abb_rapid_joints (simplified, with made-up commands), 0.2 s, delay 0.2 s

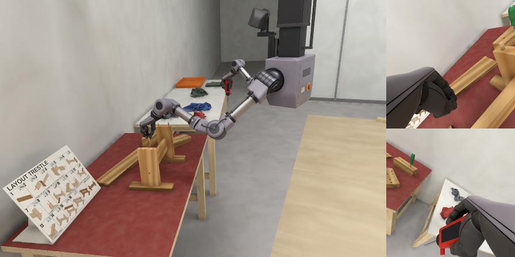R joints 51 19 81 27 -97 -14, 660 -379 332, 0 0 -100, 97 26 0, 31, tips -7 19 121, 22 61 123, 5 70 125, -13 77 122, -32 65 110. L joints 31 36 83 23 -78 12, 593 558 239, 2 6 -100, -95 -32 -4, 0, tips 15 -39 124, 21 -51 125, 5 -54 125, -12 -42 56, -28 -40 50. Torso joints 488. Base. Camera -545 1500 801, 61 -72 -34, -77 -63 -6
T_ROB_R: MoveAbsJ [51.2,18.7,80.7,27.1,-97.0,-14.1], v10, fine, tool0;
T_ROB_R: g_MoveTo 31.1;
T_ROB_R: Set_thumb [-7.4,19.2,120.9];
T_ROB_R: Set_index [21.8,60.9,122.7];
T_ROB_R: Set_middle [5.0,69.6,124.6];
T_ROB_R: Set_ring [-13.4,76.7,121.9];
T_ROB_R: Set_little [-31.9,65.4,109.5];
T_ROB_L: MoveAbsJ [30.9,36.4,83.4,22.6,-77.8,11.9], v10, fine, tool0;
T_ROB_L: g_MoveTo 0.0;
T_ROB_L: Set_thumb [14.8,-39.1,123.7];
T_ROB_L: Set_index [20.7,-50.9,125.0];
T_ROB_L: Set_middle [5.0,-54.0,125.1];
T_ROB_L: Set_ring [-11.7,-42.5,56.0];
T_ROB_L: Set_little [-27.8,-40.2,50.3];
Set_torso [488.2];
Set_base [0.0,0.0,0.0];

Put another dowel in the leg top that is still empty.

T_ROB_R: MoveAbsJ [51.4,18.7,80.7,26.9,-97.1,-14.2], v10, fine, tool0;
T_ROB_R: g_MoveTo 16.0;
T_ROB_R: Set_thumb [10.7,67.3,104.9];
T_ROB_R: Set_index [19.8,39.2,111.9];
T_ROB_R: Set_middle [5.0,53.1,117.9];
T_ROB_R: Set_ring [-10.4,68.7,120.9];
T_ROB_R: Set_little [-25.8,66.1,109.5];
T_ROB_L: MoveAbsJ [30.2,42.1,85.5,18.8,-83.4,26.4], v200, fine, tool0;
T_ROB_L: g_MoveTo 0.3;
T_ROB_L: Set_thumb [14.4,-45.0,121.8];
T_ROB_L: Set_index [20.7,-49.5,124.5];
T_ROB_L: Set_middle [5.0,-49.0,122.5];
T_ROB_L: Set_ring [-11.6,-42.5,55.9];
T_ROB_L: Set_little [-27.6,-40.3,50.3];
Set_base [0.3,0.0,0.0];
